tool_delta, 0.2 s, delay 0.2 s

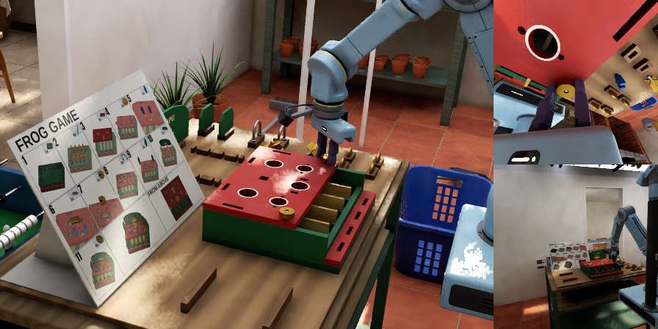R 194 619 1418, 0 100 1, -48 -1 88, 28. Camera 730, 2 42 91, 100 -5 0

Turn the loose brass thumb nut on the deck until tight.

R492497500500500558472
